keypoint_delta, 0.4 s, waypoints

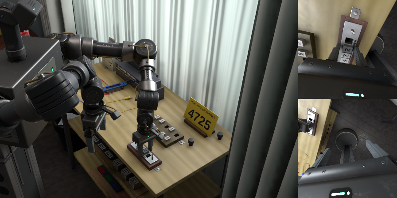R -180 832 912, 0 100 0, -22 0 -97, 110. L -12 1121 1143, 0 100 0, -80 0 -59, 43. Base. Camera 1164, 0 59 81, 100 0 0

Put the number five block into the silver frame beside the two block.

L501462522500500500500500500 B500500500
